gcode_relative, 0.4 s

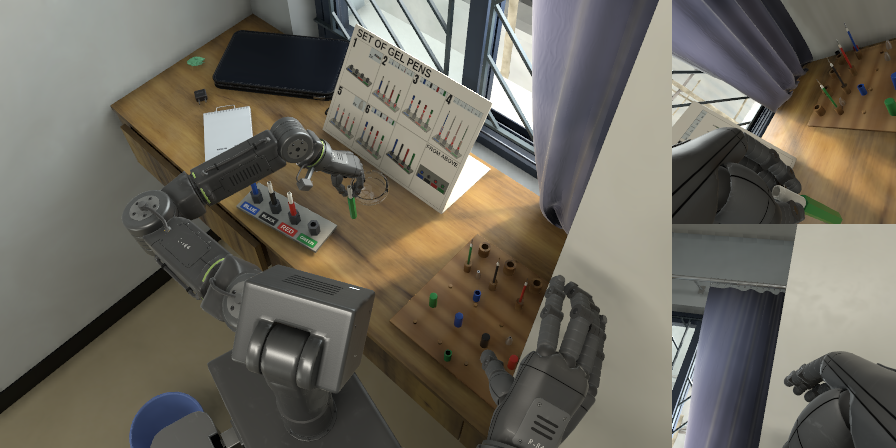R 235 -120 1640, 53 74 -42, 65 -3 76, 81, tips 13 -10 103, 18 89 104, 3 90 105, -11 90 102, -24 88 86. L 362 474 1097, 1 -1 -100, -95 32 -1, 3, tips 12 -31 105, 20 -49 105, 5 -45 105, -8 -34 54, -18 -33 49. Base. Camera 5 -276 2165, 22 53 -82, 87 -49 -8

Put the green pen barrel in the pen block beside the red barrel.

T1 G91 G1 X-0.5 Y-0.1 Z0.1
T2 G91 G1 X-44.0 Y57.6 Z-30.4 A0.0 B0.0 C0.7 S0.0
